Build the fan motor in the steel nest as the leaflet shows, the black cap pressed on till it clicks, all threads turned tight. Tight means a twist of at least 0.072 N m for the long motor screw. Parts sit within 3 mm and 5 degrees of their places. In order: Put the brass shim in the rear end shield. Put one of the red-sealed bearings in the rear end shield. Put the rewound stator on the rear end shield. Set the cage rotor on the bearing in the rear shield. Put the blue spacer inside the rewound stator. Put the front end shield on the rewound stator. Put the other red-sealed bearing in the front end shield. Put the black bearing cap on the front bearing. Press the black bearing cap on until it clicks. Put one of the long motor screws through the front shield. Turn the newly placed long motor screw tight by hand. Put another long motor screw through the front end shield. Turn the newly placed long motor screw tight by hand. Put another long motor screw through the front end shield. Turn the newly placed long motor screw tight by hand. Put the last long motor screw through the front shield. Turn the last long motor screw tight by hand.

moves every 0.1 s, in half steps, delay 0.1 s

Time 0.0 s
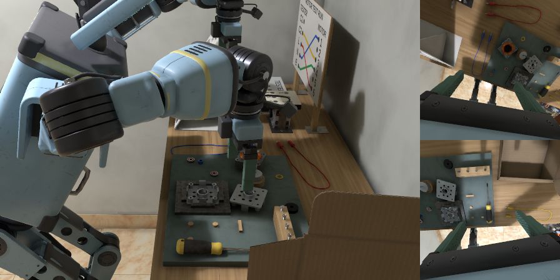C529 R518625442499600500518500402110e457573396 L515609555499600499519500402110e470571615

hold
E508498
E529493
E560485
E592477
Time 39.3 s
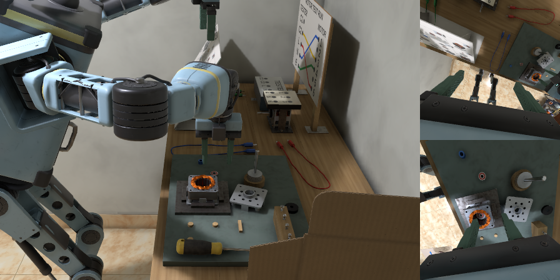C529 R514653502500600500600500501036e476585438 L501592581500600500518500402110e461571638

R579496544
R577492540
R564496534
R545498525e520496542
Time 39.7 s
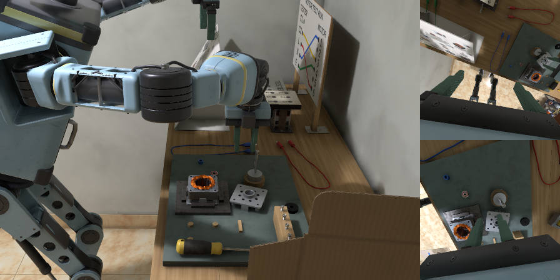C529 R531651511499600500600501501030e485586452 L501593581500600500518500402110e461572638

R528500516
R514500508
hold
R500502500500498500500
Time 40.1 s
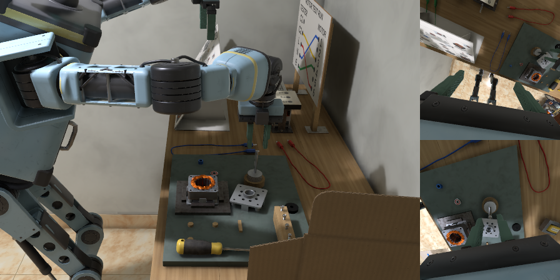C529 R536651514500600500600500501030e487585456 L501593581500600500518500402110e461572638

hold
R500500500
hold
hold
R499512498
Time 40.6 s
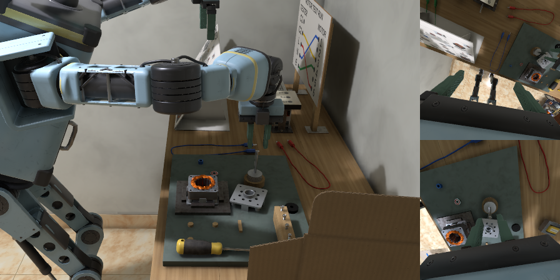C529 R536651514500600500600500502030e487586456 L501593581500600500518500402110e462572638

R499528498
R499536498
R500536500
R500530500
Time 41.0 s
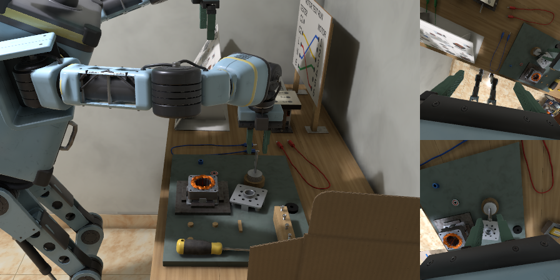C529 R536658514500600500600500502030e487589456 L501593581500600500518500402110e462572638

R500522500
R500512500
hold
hold
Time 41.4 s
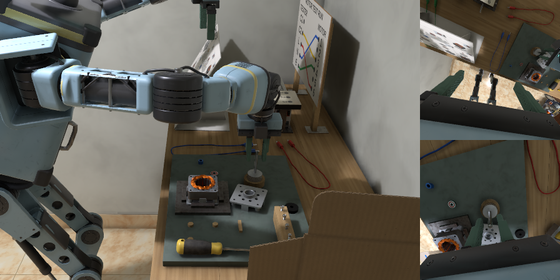C529 R536661514500600500600500502030e487591456 L501593581500600500518500402110e462572638

R498500501500500500470
hold
hold
hold
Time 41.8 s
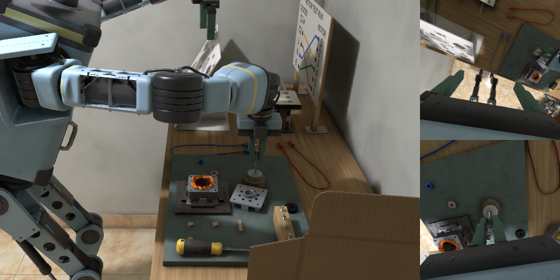C529 R536661514500600500600500502008e487591456 L501593581500600500518500402110e461572638

hold
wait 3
R500478500
R500456500
R497434499e495466496
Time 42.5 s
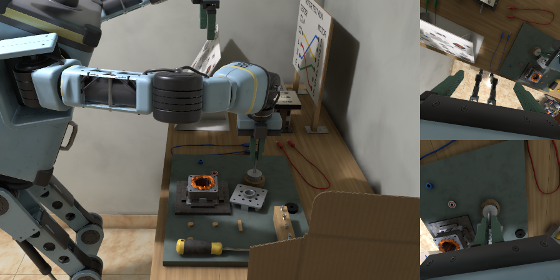C529 R536656514500600500600500502008e487589456 L501593581500600500518500402110e462572638

R490430494e492464491
R469442483e482472469
R449462472e471476450
R431482462
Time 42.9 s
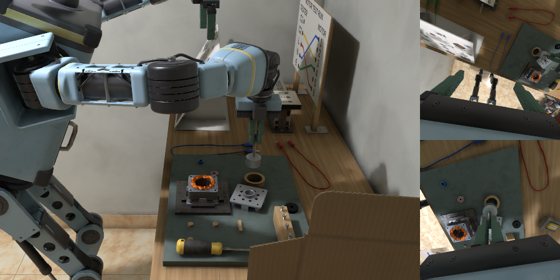C529 R531645511500600500600500502008e483582450 L501593581500600500518500402110e461572638

R421490456
R417496454
R417496454
R425500459e454500441
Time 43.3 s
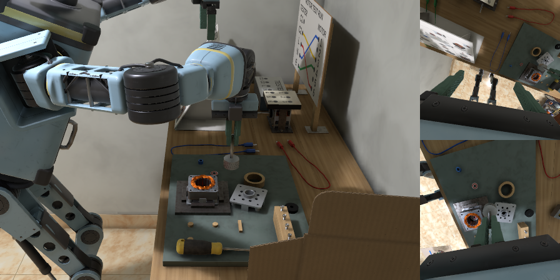C529 R512644500500600500600500502008e473583434 L501593581500600500518500402110e461572638

R436500466
R454500476
R472498484
R486502492
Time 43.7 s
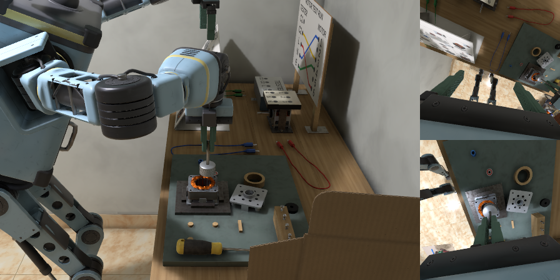C529 R502644495500600500600500502008e466584427 L500593581500600500518500402110e462572638

hold
hold
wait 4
R500500500
R500506500
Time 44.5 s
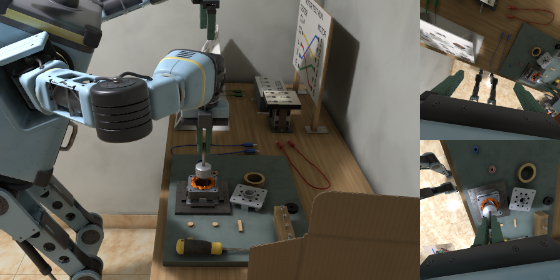C529 R501644495500600500600500502008e465584426 L501593581500600500518500402110e462572638

R500510500
R500510500
R499508498
R499508498
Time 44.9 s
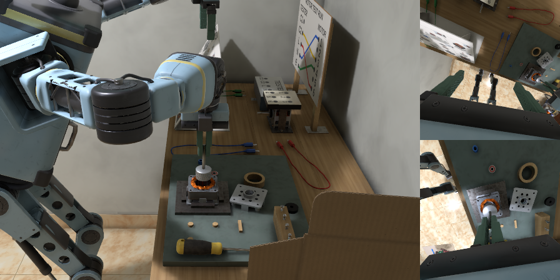C529 R501647494500600500600500502008e465585426 L501593581500600500518500402110e462572638

R500510500
R500510500
R500510500
R500510500
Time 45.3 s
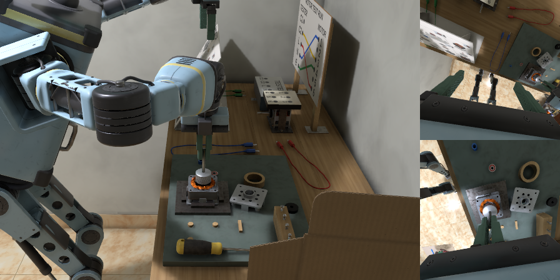C529 R501650494500600500600500502008e466586426 L501593581500600500518500402110e462572638

R500510500
R500508500
R500508500
R500510500
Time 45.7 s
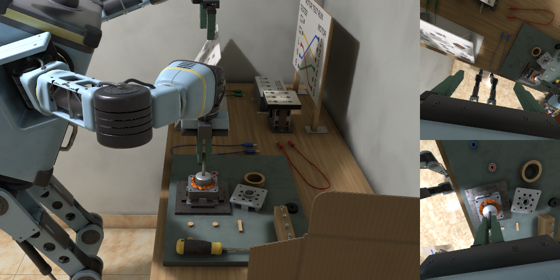C529 R501652494500600500600500502008e466587426 L501593581500600500518500402110e462572638

R500510500
R499510503
R499508503
R500508500
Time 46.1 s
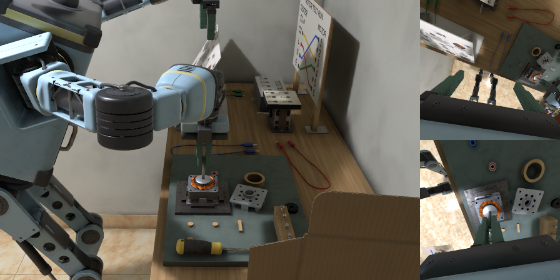C529 R501654494500600500600500502008e466588427 L501593581500600500518500402110e462572638

R500510500
R500510500
R500498500
hold
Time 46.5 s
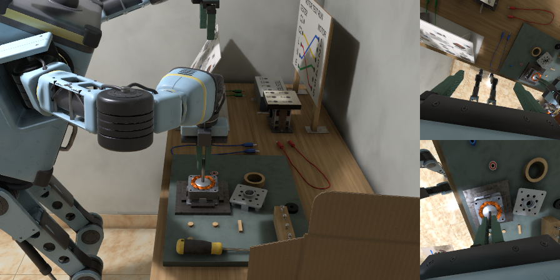C529 R500656494499600500600501502008e467589427 L501593581500600500518500402110e462572638

hold
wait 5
R501502502
hold
R502504499
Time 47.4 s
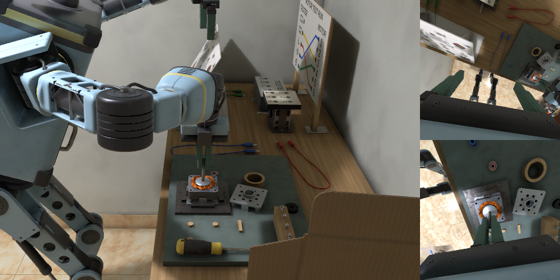C529 R500656494499600499600501502008e467588427 L500593581500600500518500402110e462572638

R502502499
hold
R501500502
hold
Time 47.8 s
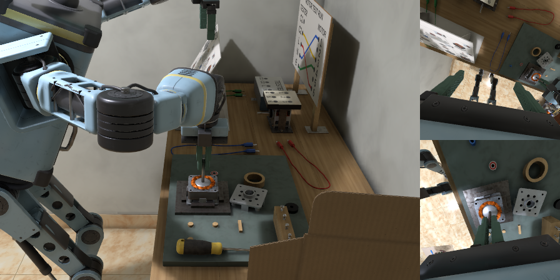C529 R500656494499600500600501502008e467589427 L500593581500600500518500402110e462572638

R501502502
R500502500
R500502500
R502504499
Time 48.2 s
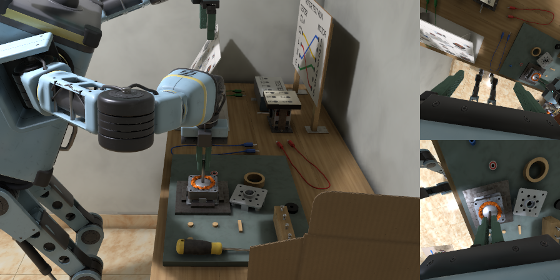C529 R500657494500600500600500502008e467589427 L500593581500600500518500402110e462572638

hold
R501502502
R502502499
hold
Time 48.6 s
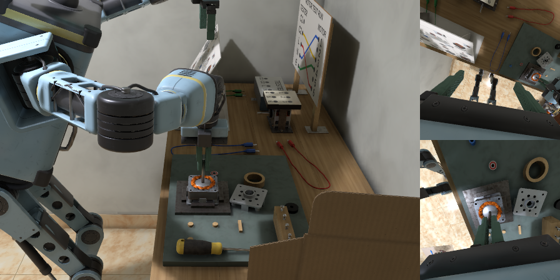C529 R500657494499600500600501502008e467589427 L500593581500600500518500402110e462572638

hold
R500502500
R497502499
R498502501
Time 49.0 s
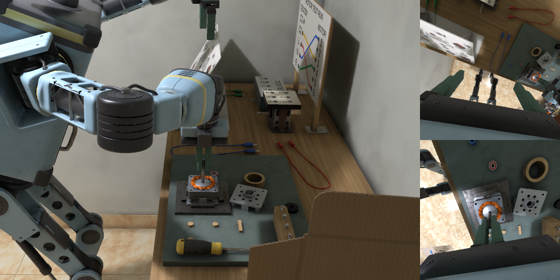C529 R500657494500600500600500502008e466589426 L501593581500600500518500402110e462572638

R501502502
hold
R500502504
R502502503
